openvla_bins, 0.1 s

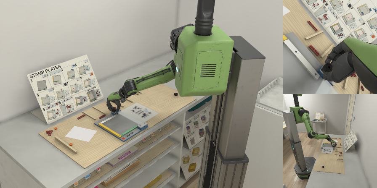R -158 89 1918, -2 77 64, -88 -32 36, 21, tips 15 29 125, 24 66 126, 6 65 125, -10 40 66. Base. Camera 1067, 2 -87 -49

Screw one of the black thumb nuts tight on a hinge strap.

128 128 128 127 131 130 15 128 128 128 128 128 128 128 128 128 128 128 128 128 128 128
